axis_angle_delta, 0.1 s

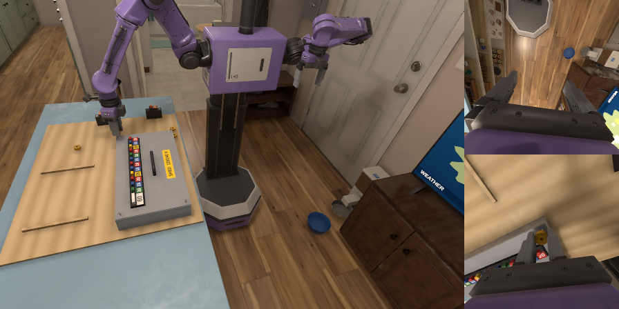R 209 -570 930, 0 0 -100, -96 27 0, 25. L 301 196 1135, 0 0 -100, 0 100 0, 94. Base. Camera 1115 -430 1562, -70 28 -66, 30 95 9

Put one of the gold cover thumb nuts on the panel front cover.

right position: 0.0 0.1 -1.0; rotation: -0.91 -0.41 0.03 0.2; gripper: 0.0
left position: 0.0 0.1 0.0
base: 0.0 0.0 0.0
